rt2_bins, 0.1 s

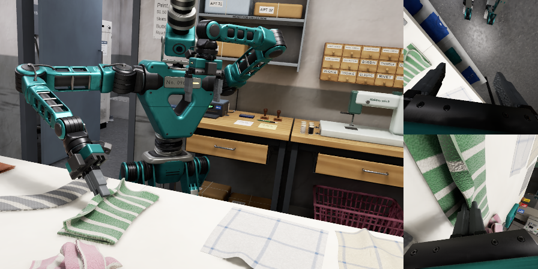R 487 -391 42, 68 28 -68, 49 52 71, 5. L 344 -44 271, 0 0 -100, 0 100 0, 94. Camera 1317 -585 415, -85 48 -23, 47 88 9

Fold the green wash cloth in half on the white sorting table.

0 127 126 126 128 128 128 240 128 128 128 128 128 128 0
